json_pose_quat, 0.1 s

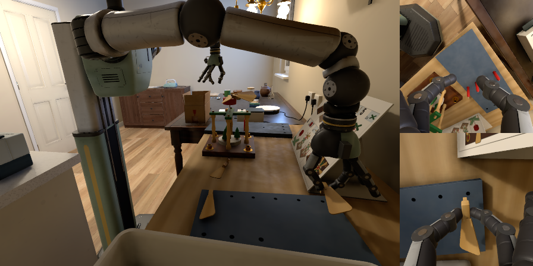R 670 -438 82, 1 4 -100, 98 -17 0, 8, tips 0 -14 145, 23 90 139, 0 11 147, -23 90 139. L 446 341 282, 1 0 -100, 83 56 1, 30, tips 0 25 145, 23 -102 129, 0 -23 147, -23 -101 130. Base. Camera 389 -868 371, -4 95 -32, 100 3 -5
{"right": {"position": [0.670, -0.438, 0.082], "rotation": [0.012, -0.766, -0.642, -0.016], "gripper": 0.008, "thumb": [0.000, -0.014, 0.145], "index": [0.023, 0.090, 0.139], "middle": [0.000, 0.011, 0.147], "ring": [-0.023, 0.090, 0.139]}, "left": {"position": [0.446, 0.341, 0.282], "rotation": [0.004, 0.467, 0.884, 0.003], "gripper": 0.030, "thumb": [0.000, 0.025, 0.145], "index": [0.023, -0.102, 0.129], "middle": [0.000, -0.023, 0.147], "ring": [-0.023, -0.101, 0.130]}, "base": [0.000, 0.000, 0.000]}

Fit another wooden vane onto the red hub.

{"right": {"position": [0.643, -0.441, 0.116], "rotation": [0.004, -0.749, -0.662, -0.010], "gripper": 0.000, "thumb": [0.000, -0.009, 0.143], "index": [0.023, 0.089, 0.139], "middle": [0.000, 0.001, 0.143]}, "left": {"thumb": [0.000, 0.024, 0.145], "ring": [-0.023, -0.103, 0.129]}}
